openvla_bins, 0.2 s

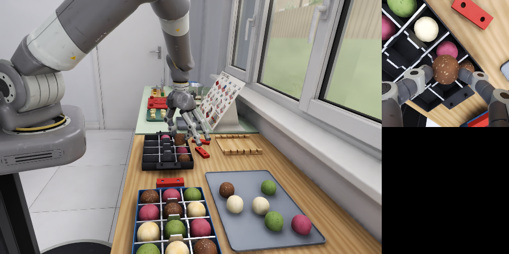R -43 26 887, -2 94 35, 81 23 -55, 37, tips 0 -31 176, 30 111 168, 0 29 178, -30 111 167. Base. Camera 462, 5 -93 -37

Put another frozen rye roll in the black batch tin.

101 118 152 127 130 128 38 128 128 128 128 128 128 128 128 128 128 128 128 128 128 128
